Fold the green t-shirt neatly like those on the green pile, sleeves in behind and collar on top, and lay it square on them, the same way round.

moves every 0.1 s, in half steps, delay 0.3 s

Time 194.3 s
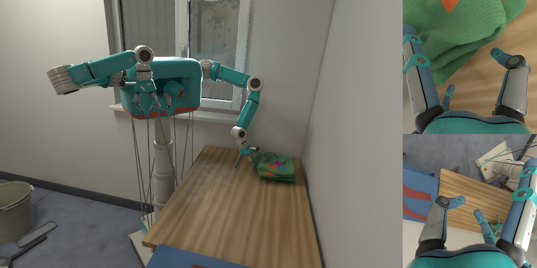C522 R446568484500600500568500573026t500480623i596500608m500520623r404500608e379535465 L579671565544590503505500400095t500554623i596500608m500445624r403500608e579560592

L509500502e498498496
L512498505500502500500
L512498507500506500500
L513498513500508500500m500500499
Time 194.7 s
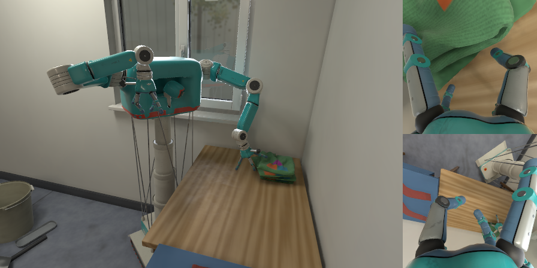C522 R446568484500600500568500573026t500480623i596500608m500520623r404500608e379535465 L581674565544590502505500400095t500554623i596500608m500445624r403500608e578562592

L511496512500508500500m500501499e508502519
L508496509500506500500e508504525
L508498509500506500500e506504521
L510498510498508499500
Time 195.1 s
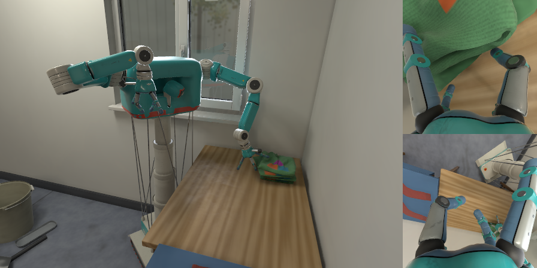C522 R446568484500600500568500573026t500480623i596500608m500520623r404500608e379535465 L584674566544590501501500400096t500554623i596500608m500445623r403500608e579561595

L510496510498508499500
L510498510500506500500
L509498508500506500500
L509496508500506500500m500499501
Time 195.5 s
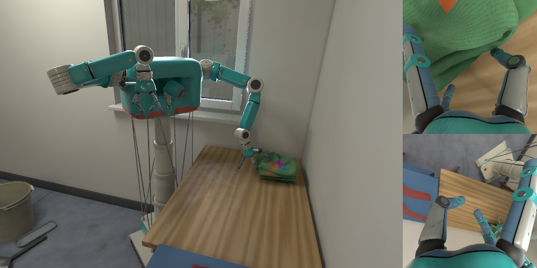C522 R446568484500600500568500573026t500480623i596500608m500520623r404500608e379535465 L586674568544590498495500400095t500554623i596500608m500446623r403500608e580561599

L509498508500506500500
L509498508500506500500
L509498508500506500500e504502517
L508498506500506500500e505504522
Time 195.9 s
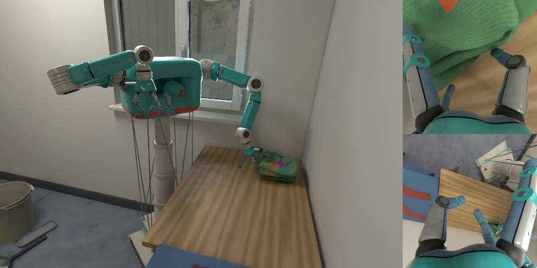C522 R446568484500600500568500573026t500480623i596500608m500520623r404500608e379535465 L588674570544590496491500400095t500554623i596500608m500445623r403500608e581561600

L508498509500506500500e503504521
L508498509e503500515
L509498505500504500500
L509498505500506500500
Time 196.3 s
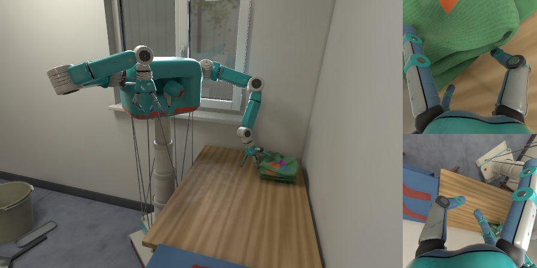C522 R446568484500600501568500573026t500480623i596500608m500520623r404500608e379536465 L590674571543590494487500401096t500554623i596500608m500445623r403500608e582561603

L508496506500506500500
L506498508500504500500
L506498505500504500500m500500499
L508496506500506500500
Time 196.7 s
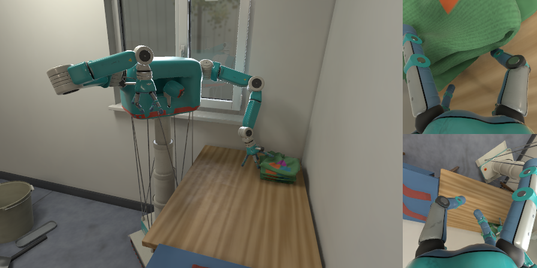C522 R446568484500600500568500573026t500480623i596500608m500520623r404500608e379535465 L592674572543590493483500401096t500554623i596500608m500445624r403500608e582561606

L508496506e503502515
L505498504500502500500
hold
hold
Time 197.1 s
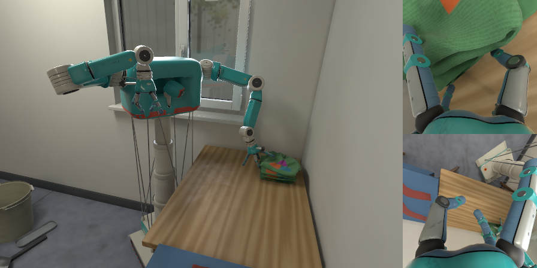C522 R446568484500600500568500573026t500480623i596500608m500520623r404500608e379535465 L593674573543590491479500402096t500554623i596500608m500445623r403500608e583560607

hold
Lm500500501
hold
L497498500
L494496501
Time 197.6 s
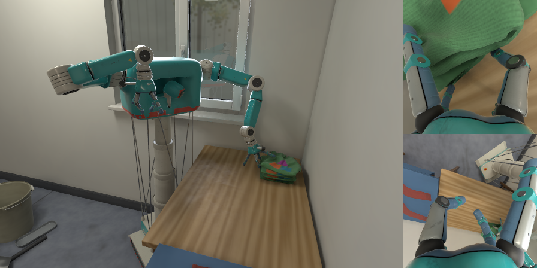C522 R446567484500600500568500573026t500480623i596500608m500520623r404500608e380535465 L594674573543590491478500402096t500555623i596500608m500445623r403500608e583561609

L493496502
L495494503
L492494504
L493490502498502499500
L493486502
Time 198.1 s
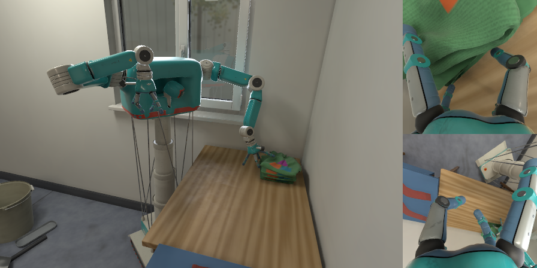C522 R446568484500600500568500573026t500480623i596500608m500520623r404500608e380535465 L593673573543590491478500402096t500555623i596500608m500445624r403500608e583561609

L496482502500502500500
L500474500
L503462503500504500500
L506458502500508500500e508470528
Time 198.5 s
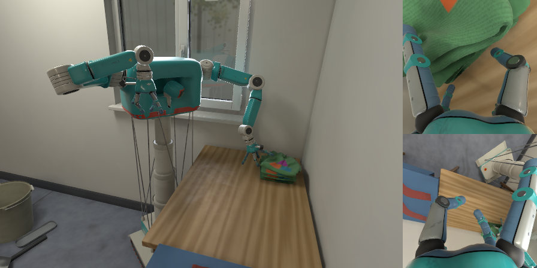C522 R446568484500600500568500573026t500480623i596500608m500520623r404500608e380535465 L592671574543590490477500403096t500555623i596500608m500445624r403500608e583560610

L513460500500512500500e507470529
L527468499502520501500e505472525
L546474494500528500500e504476529
L553484492500528500500e503486528
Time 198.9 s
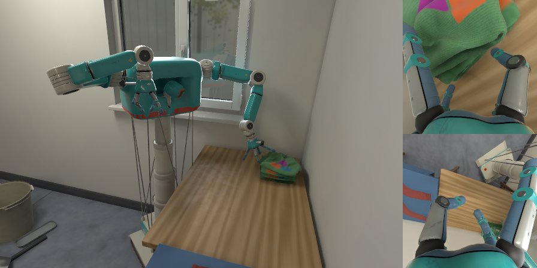C522 R446567484500600500568500573026t500480623i596500608m500520623r404500608e380535465 L593664574543590488473500404096t500555623i596500608m500445624r403500608e585554613

L548496493500524500500e501498511
L536508494500518500500e499510507
L527516496500514500500e498520506
L517520498500508500500
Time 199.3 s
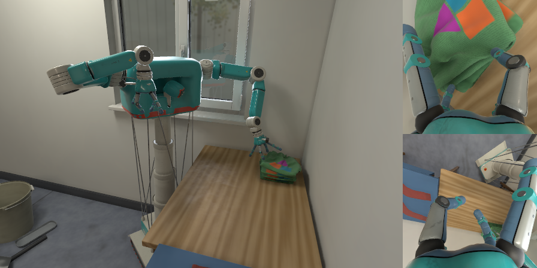C522 R446568484500600500568500573026t500480623i596500608m500520623r404500608e379535465 L603660572539590480455500411096t500555623i596500608m500445624r403500608e586549619

L507520498
L500516500
L499512502
L499512502
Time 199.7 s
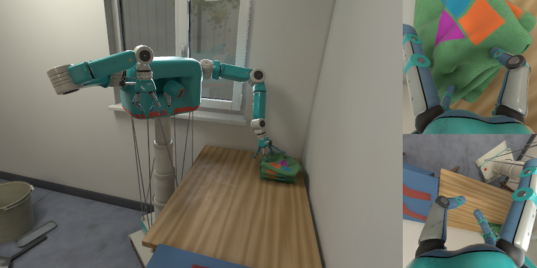C522 R446567484500600500568500573026t500480623i596500608m500520623r404500608e379535465 L608664571537590477447500415096t500555623i596500608m500445624r403500608e585553619

L500510500
L500510503
L500512503m500500499
L500512503
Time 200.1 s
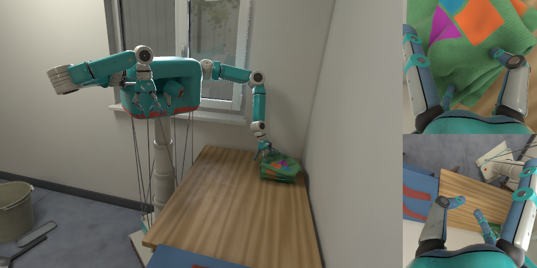C522 R446567484500600500568500573026t500480623i596500608m500520623r404500608e379535465 L608667571538590477447500415096t500555623i596500608m500445624r403500608e585555619

L500512503502500501500t500500501m500501500
hold
hold
L500506503m500502501
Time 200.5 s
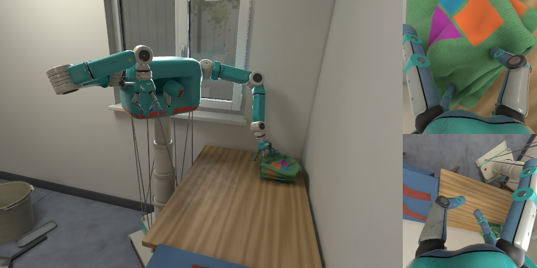C522 R446567484500600500568500573026t500480623i596500608m500520623r404500608e379535465 L608667570537590476447499415097t500554623i596500608m500444622r403500608e585556619

L500502503
L499504502503498500500
L494504501503496500500
L493504499501496498500
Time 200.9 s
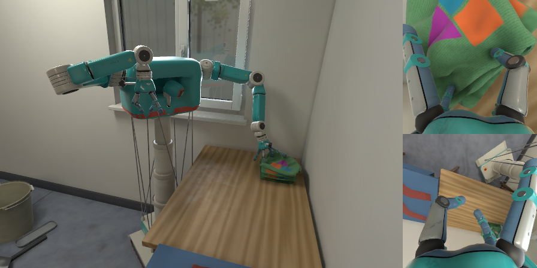C522 R446568484500600500568500573026t500480623i596500608m500520623r404500608e379535465 L608667570537590476447499415096t500555623i596500608m500445623r403500608e585556619

L493504499500494500500
L490504500502494501500m500502501
L490504497503494500500t500502500
L490504497502494501500m500503501
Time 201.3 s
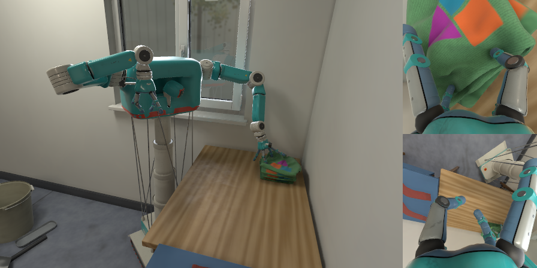C522 R446567484500600500568500573026t500480623i596500608m500520623r404500608e379535465 L607667570538589477449500414095t500554623i596500608m500444623r403500608e585556619

L490504497502494501500m500503500
L491504498t500501500m500505500
Lt500496500i497500502m500510500r503500502
Lt500496500i495500505r506500505
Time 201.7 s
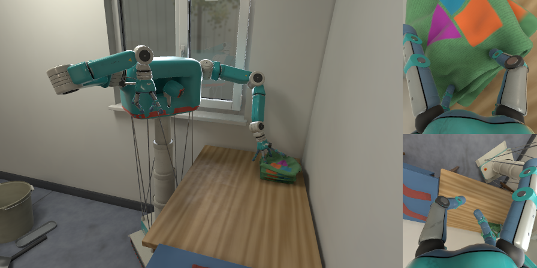C522 R446567484500600500568500573026t500480623i596500608m500520623r404500608e379535465 L606667570539590479453500412094t500552623i596500608m500444624r403500608e585556618

Lt500498500i495500504m500506500
Lt500499500i495500504r505500504
Li496500503m500502500r504500503
Lr502500501
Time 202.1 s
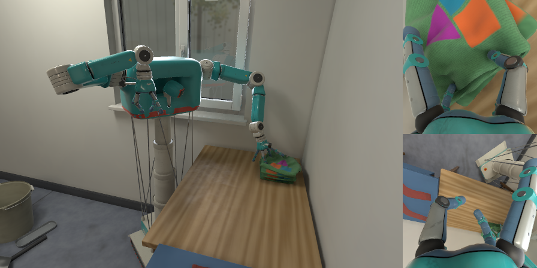C522 R446567484500600500568500573026t500480623i596500608m500520623r404500608e379535465 L606667569539590479454500411086t500549623i593500611m500449623r407500611e585557618

Li500500499
L493504502i502500498m500502500r498500498
L492502501500498500500i504500497r496500497
L492500501m500501500
L490500500502496501500t500501500i503500498r497500498
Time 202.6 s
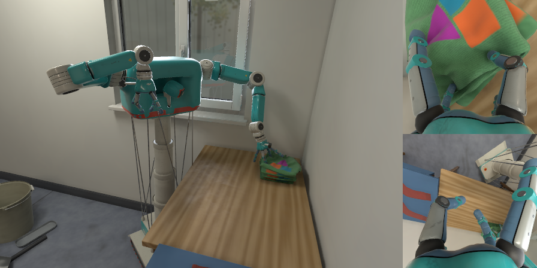C522 R446567484500600500568500573026t500480623i596500608m500520623r404500608e379535465 L606667569539590479454500411086t500548623i588500615m500449623r412500614e585557618

L488500498502494501500r498500498
L490502497t500501500i502500499m500502500r498500499
L490502497500496500500
L490500497500494500500t500501500r499500499
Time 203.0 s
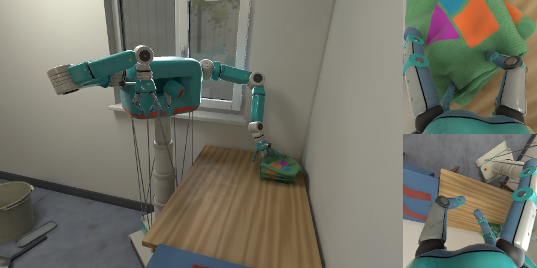C522 R446567484500600500568500573026t500480623i596500608m500520623r404500608e379535465 L605667569540590480456500410085t500547623i593500612m500449623r408500612e585557618

L488500495500494500500
L488500495502494501500i500500499m500503500r499500499
L490500497t500501500i501500499
L493500499499498502500i501500499
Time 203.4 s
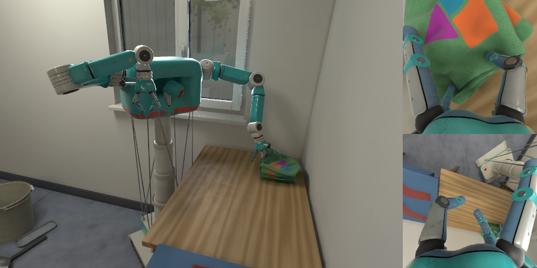C522 R446567484500600500568500573026t500480623i596500608m500520623r404500608e379535465 L604667569541590482459500409084t500546623i594500610m500449623r405500610e585557617

hold
Lt500501500
hold
L496500499
